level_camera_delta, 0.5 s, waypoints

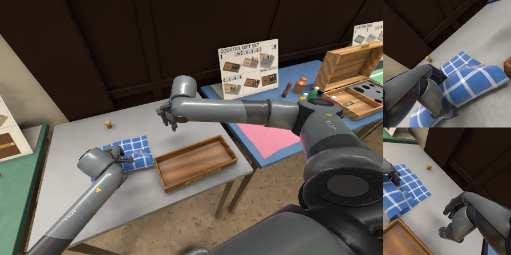R -85 495 463, 5 99 -13, -56 14 81, 31, tips 17 23 124, 26 70 124, 6 70 124, -15 70 121. L -295 611 348, 0 100 1, 33 1 -94, 55, tips 17 -8 124, 27 -80 125, 6 -79 125, -15 -78 121. Base. Camera 646, 0 74 67, 100 0 0

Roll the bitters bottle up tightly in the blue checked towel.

R500500500500500500501t500499500i500501500m500500500r500500500 L499489504481500494482t503455489i498527494m500516497r501507499 B500500500
